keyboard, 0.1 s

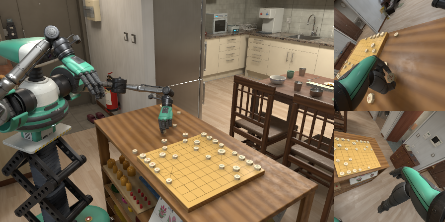R -288 323 925, 0 100 0, 93 0 -37, 96, tips 15 -12 123, 21 106 124, 4 106 125, -13 107 122, -28 104 102. L -33 717 1375, 1 100 -1, 19 1 98, 16, tips 15 -23 124, 15 -64 125, 7 -44 74, -10 -40 65, -21 -39 59. Base. Camera 751, -1 40 92, 100 2 0

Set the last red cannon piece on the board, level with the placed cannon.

L> r11 x15 thumb 0 -2 -1 index 0 1 0 middle 0 0 -2
